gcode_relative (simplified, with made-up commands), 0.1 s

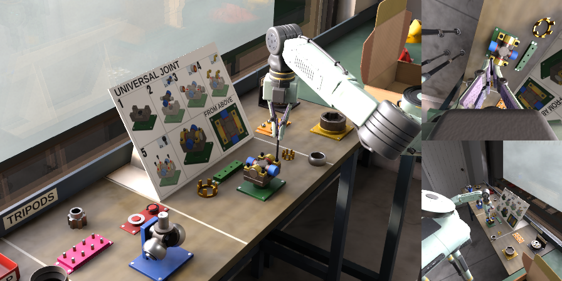R 588 41 169, 0 0 -100, 100 -6 0, 4. Base. Camera 498 1368 876, 17 -86 -49, -98 -20 0

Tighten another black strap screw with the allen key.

G91 G1 X-0.6 Y-0.1 Z-0.4 A0.0 B0.0 C0.0 S0.1
